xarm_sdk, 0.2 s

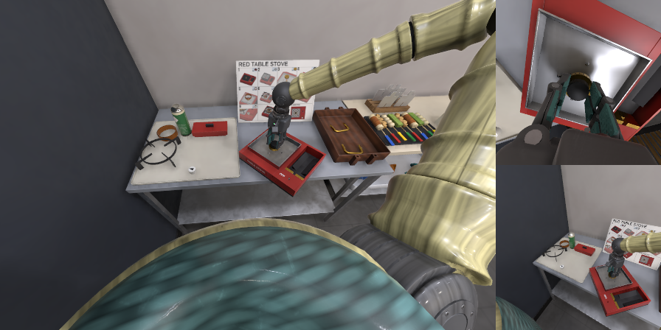R 617 -314 104, 0 0 -100, -82 -57 -1, 38. Head -17 53. Camera 121 -24 654, 58 -18 -80, -30 -95 0
arm.set_servo_cartesian([617.0, -314.1, 103.9, -179.7, 0.0, -55.3])
arm.set_gripper_position(292)
head.move(-17.4, 52.7)

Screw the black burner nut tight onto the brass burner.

arm.set_servo_cartesian([617.0, -312.3, 104.6, -179.7, 0.1, -81.9])
arm.set_gripper_position(272)
